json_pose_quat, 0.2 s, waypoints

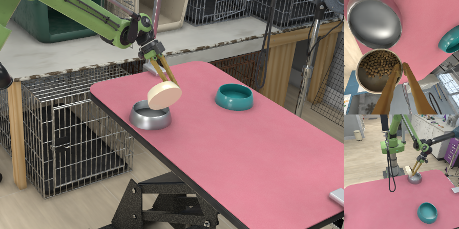R 901 49 144, 28 -57 -77, 94 33 9, 3. Camera -240 -1421 1071, 54 69 -49, 81 -58 8
{"arm": {"position": [0.901, 0.049, 0.144], "rotation": [0.297, 0.555, 0.761, -0.157], "gripper": 0.003}}

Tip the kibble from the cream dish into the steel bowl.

{"arm": {"position": [0.899, 0.055, 0.145], "rotation": [0.355, 0.515, 0.758, -0.184], "gripper": 0.000}}
